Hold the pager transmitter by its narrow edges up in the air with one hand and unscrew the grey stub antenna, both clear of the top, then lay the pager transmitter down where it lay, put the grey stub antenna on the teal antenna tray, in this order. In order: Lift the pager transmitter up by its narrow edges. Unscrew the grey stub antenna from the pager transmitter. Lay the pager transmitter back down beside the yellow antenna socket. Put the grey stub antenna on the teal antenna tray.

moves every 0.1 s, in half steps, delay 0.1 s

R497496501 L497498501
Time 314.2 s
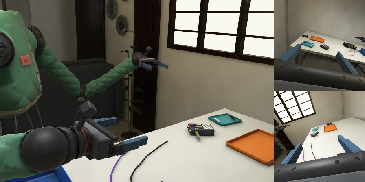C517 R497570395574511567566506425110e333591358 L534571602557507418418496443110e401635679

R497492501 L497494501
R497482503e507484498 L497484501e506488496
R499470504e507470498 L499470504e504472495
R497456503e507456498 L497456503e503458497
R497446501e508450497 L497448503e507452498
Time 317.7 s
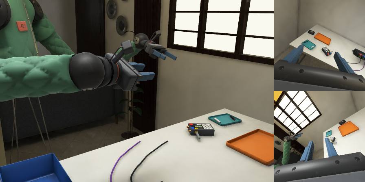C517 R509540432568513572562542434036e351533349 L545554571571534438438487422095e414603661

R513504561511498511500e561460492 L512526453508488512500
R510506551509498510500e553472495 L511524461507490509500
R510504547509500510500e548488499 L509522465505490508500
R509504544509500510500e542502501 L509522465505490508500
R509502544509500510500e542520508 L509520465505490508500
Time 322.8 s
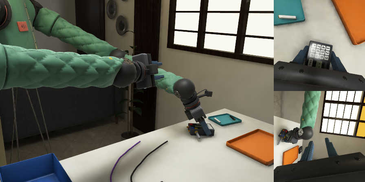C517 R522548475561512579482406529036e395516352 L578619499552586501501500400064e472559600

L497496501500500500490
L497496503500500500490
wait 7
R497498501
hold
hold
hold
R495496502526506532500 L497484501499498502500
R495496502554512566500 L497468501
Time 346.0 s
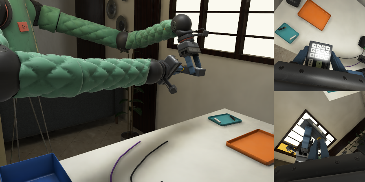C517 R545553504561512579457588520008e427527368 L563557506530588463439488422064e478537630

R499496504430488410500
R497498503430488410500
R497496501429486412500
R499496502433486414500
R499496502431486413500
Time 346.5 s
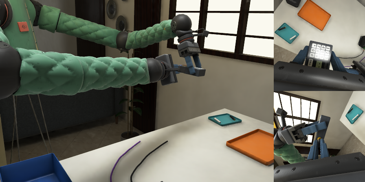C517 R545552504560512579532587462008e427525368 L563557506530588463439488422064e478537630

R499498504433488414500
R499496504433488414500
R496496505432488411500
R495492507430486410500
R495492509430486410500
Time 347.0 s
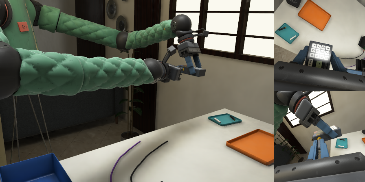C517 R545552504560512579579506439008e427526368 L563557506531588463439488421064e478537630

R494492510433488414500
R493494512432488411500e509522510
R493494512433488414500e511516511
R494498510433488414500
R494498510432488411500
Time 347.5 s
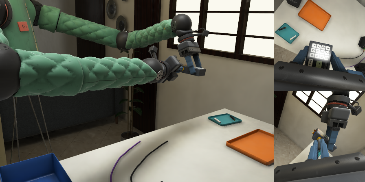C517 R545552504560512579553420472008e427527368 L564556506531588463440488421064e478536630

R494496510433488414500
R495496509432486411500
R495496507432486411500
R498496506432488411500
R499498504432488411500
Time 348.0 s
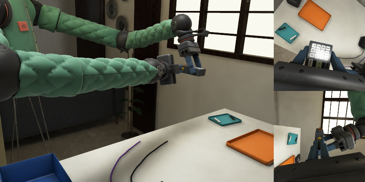C517 R545552504560512579478408531008e427527368 L563556506531588463440488421064e478536630

R499496502432488411500
R499496502430488410500
R499496504431488413500
R497496501435488419500
R494496498458492447500
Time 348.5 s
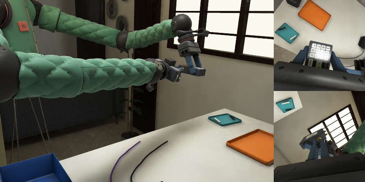C517 R545552504560512579424481562008e426527368 L564556506530588463439488422064e478536630

R491494495485498479500
R491494495
R494496498500500500500
hold
hold
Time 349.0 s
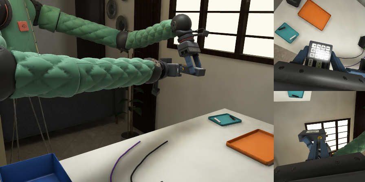C517 R544552502561512579421511560008e425527367 L563556506530588463439488421064e478536630

R494496500
R488494491
R477492476 L497498501
R465490463 L500506500500496500500
R454488448 L508528497503488499500
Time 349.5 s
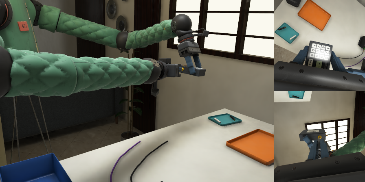C517 R542552500561512579421511560008e423526365 L563557506530588463439488422064e478536630

R450488442e452462469 L516554493503478497500
R457490451e461464474 L521580489504470495500
R470492467504500506500e476474484 L526596489505462493500
R484496487526504532500e496480494 L530604488507460494500
R494498500549510562500 L530602490507460494500
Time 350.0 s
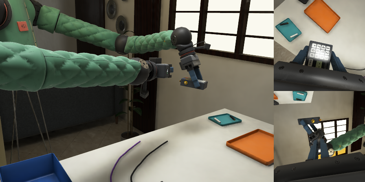C517 R532550487561512579420509560008e410518357 L568573504539588473457491410064e477542624

R499496504561512580500 L528602487507460494500
R496498505564512583500 L526600489505460491500
R497496503565514581500 L521594489505464491500
R496498505563514580500 L516594491505468493500
R496496505561512580500 L513580494503478497500
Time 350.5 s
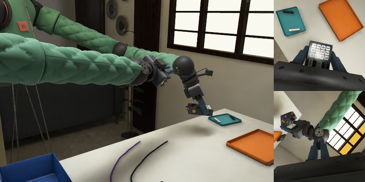C517 R532550487561512579447433551008e410513357 L576600500550586493489498401064e476552609

R496496505564512583500 L507572498503486499500
R495496507565512581500 L502554501501494498500
R497498507563514580500 L497538501
R497496507564514583500 L495524502
R496498505564512583500 L497510501
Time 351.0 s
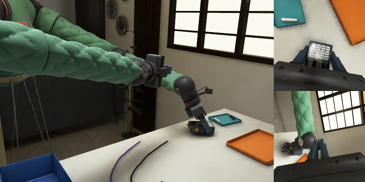C517 R532550487561512579515401503008e413506358 L578617500552586500500500400064e473558601

R496496505566512584500 L497502501
R496496505564514583500
R498498506565514586500
R496498505561514580500
R497496503544510553500
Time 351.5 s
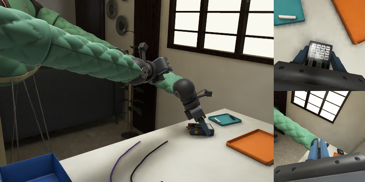C517 R532550487561512579572450452008e415499358 L578619499552586500500500400064e473559600

R497496503519504522500
hold
hold
L497496501500500500525
hold
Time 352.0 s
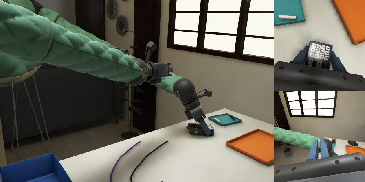C517 R532550486561512579579479442008e416497359 L578619499552586500500500400064e473559600

hold
hold
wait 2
R496498505499500502500 L503484503
L509470504
L517448507
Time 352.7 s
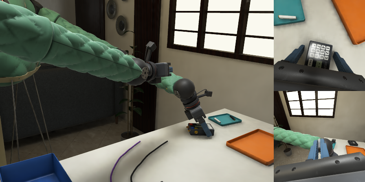C517 R532550486560512579579479443008e416497359 L579618499552586500500500400089e473558600

R500498506 L523438513
R508504512499502502500 L533438536
R522512521499504504500e546498524 L541452561
R542528536497506507500e569510538 L544476586
R563540548496506511500 L547486600
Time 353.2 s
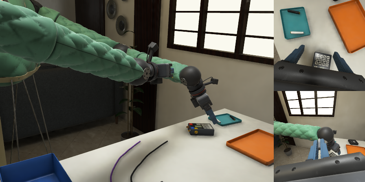C517 R534551488561514578579480442008e419497360 L586606506552586500500500400089e476551604

R573550554495508513500 L546496608
R578550554492510514500e602502568 L548492609
R577548551492510514500 L545492605
R579546552492510514500 L545490605
R579550552492510514500e606476597 L545492605
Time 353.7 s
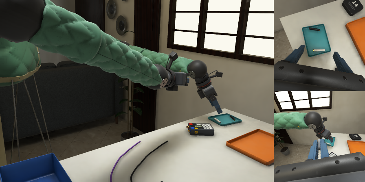C517 R553564500564524573577486438008e440497374 L599604532552586500500500400089e476549619

R579550552492510514500 L546492608
R580552553492510514500 L544492607
R579550552492510514500 L547488606
R580550555492510514500 L544492601
R579550552492512514500 L540494595
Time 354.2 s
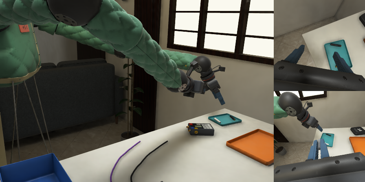C517 R574578513565537566573492433008e463490399 L611603560552586500500500400089e475546629

R579552552494512515500 L529494574
R579550552494510515500 L517492550
R579554552492510514500 L506494524
R577552551492510514500
R573548550493510512500 L497496501
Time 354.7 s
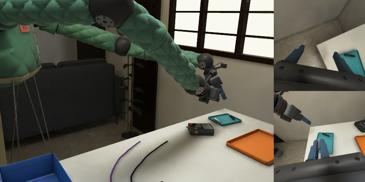C517 R596593526565549559568497427008e479493426 L618603576552586500500500400089e475544633

R568544546495508513500
R550532537496508509500
R532522523496506505500
R513506511
R500500504499500502500
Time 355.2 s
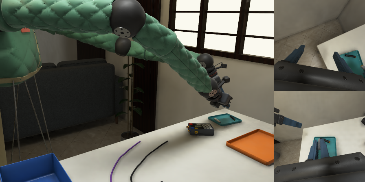C517 R612603536563557552563500423008e487501447 L618603576552586500500500400089e475544633

hold
R495496502500500500500
hold
hold
R497502503
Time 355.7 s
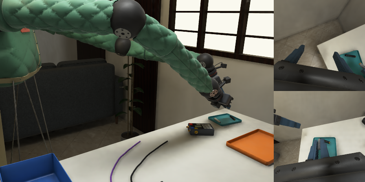C517 R612604537563558552563501422008e487501449 L618603576552586500500500400089e475544633

R495510502
R496522500
R496530499
R496534499
R494532498
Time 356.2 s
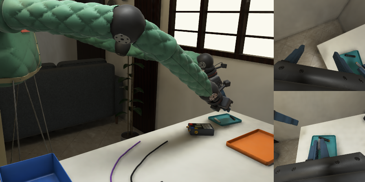C517 R612609536563558552563501423008e487506448 L618603576552586500500500400089e475544633

R496520500499500497500
R495514502
R496504505
R496502505
hold
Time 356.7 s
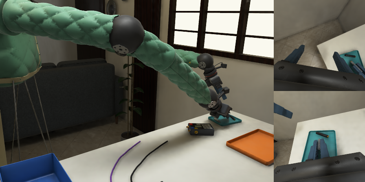C517 R612616535564558551563500422008e487513448 L618603576552586500500500400089e475544633

hold
hold
R496492505500498500511
hold
R495494502500500500500
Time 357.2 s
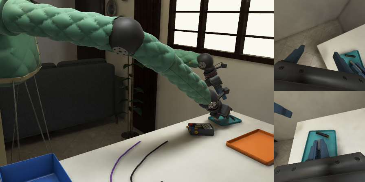C517 R612616535563558552564500423018e486514448 L618603576552586500500500400089e475544633

hold
R495492507
R496486505
R496474505
R492456499
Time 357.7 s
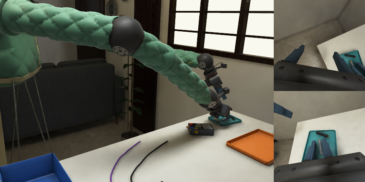C517 R612616535563558552563500423019e487514448 L618603576552586500500500400089e475544633

R484440496
R477420487
R468412483
R464410477
R464416477
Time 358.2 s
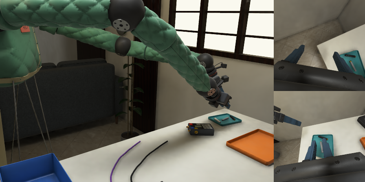C517 R607599531563557552563500423019e486495444 L618603576552586500500500400089e475544633

R472434483
R479456492
R487478499
hold
hold
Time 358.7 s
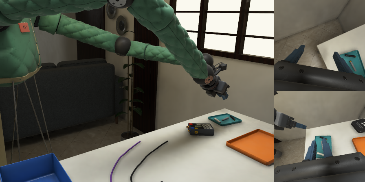C517 R603588528563558552563500423019e483479440 L618603576552586500500500400089e475544633

R497496503
hold
hold
hold
R497496503
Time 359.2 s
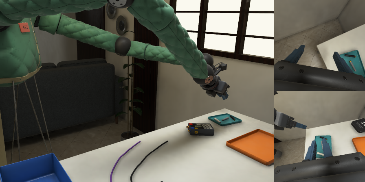C517 R603588527563558552563500423019e483479439 L618603576552586500500500400089e475544633

hold
hold
hold
hold
hold
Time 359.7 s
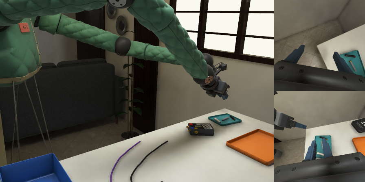C517 R603588527563558552563500423019e483479439 L618603576552586500500500400089e475544633

done
